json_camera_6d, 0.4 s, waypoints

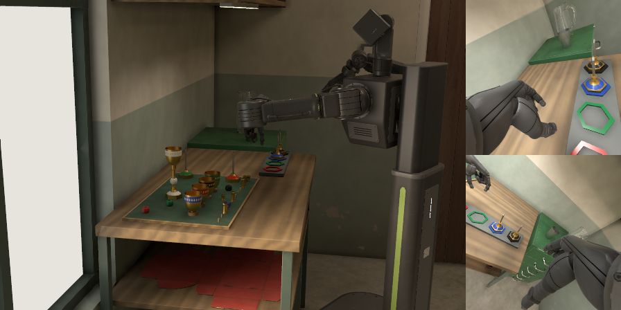R 446 -249 2642, -1 97 23, -90 -11 42, 81, tips 13 -10 103, 18 89 104, 3 90 105, -11 90 102, -24 88 86. L 102 -55 2449, 17 91 37, 59 21 -78, 22, tips 13 -15 104, 13 -63 105, 6 -36 63, -9 -34 55, -18 -33 49. Base. Camera 1394, 1 -97 -23
{"right": {"position": [0.446, -0.249, 2.642], "rotation": [-0.432, 0.200, -0.879, -0.902, -0.112, 0.418], "gripper": 0.081, "thumb": [0.013, -0.010, 0.103], "index": [0.018, 0.089, 0.104], "middle": [0.003, 0.090, 0.105], "ring": [-0.011, 0.090, 0.102], "little": [-0.024, 0.088, 0.086]}, "left": {"position": [0.102, -0.055, 2.449], "rotation": [0.785, -0.358, 0.505, 0.594, 0.206, -0.777], "gripper": 0.022, "thumb": [0.013, -0.015, 0.104], "index": [0.013, -0.063, 0.105], "middle": [0.006, -0.036, 0.063], "ring": [-0.009, -0.034, 0.055], "little": [-0.018, -0.033, 0.049]}, "base": [0.000, 0.000, 0.000]}

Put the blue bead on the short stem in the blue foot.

{"right": {"position": [0.446, -0.249, 2.642], "rotation": [-0.433, 0.202, -0.879, -0.902, -0.111, 0.418], "gripper": 0.081, "thumb": [0.013, -0.010, 0.103], "index": [0.018, 0.089, 0.104], "middle": [0.003, 0.090, 0.105], "ring": [-0.011, 0.090, 0.102], "little": [-0.024, 0.088, 0.086]}, "left": {"position": [0.038, -0.045, 2.288], "rotation": [0.517, -0.391, 0.761, 0.851, 0.135, -0.508], "gripper": 0.022, "thumb": [0.013, -0.015, 0.104], "index": [0.013, -0.063, 0.105], "middle": [0.006, -0.036, 0.063], "ring": [-0.009, -0.034, 0.055], "little": [-0.018, -0.033, 0.050]}, "base": [0.000, 0.000, 0.000]}
